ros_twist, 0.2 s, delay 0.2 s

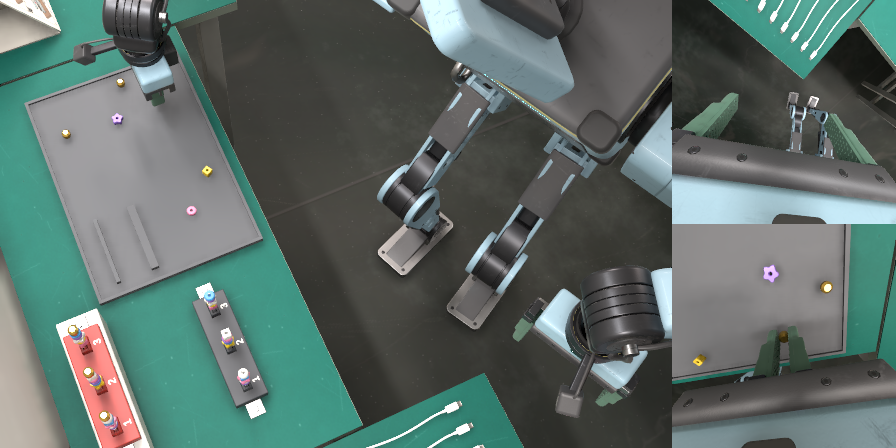R 408 -447 846, 1 0 -100, -41 -91 0, 12. L 426 284 1056, 0 0 -100, 0 -100 0, 110. Base. Camera 833 216 2099, -32 -22 -92, -64 76 4

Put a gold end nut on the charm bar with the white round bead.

right_twist: {linear: {x: 0.122, y: 0.205, z: 0.053}, angular: {x: -0.01, y: 0.00, z: 0.39}}
right_gripper: {position: 0.008}
left_twist: {linear: {x: 0.000, y: 0.000, z: 0.000}, angular: {x: 0.00, y: 0.00, z: 0.00}}
left_gripper: {position: 0.110}
cmd_vel: {linear: {x: 0.000, y: 0.000}, angular: {z: 0.00}}
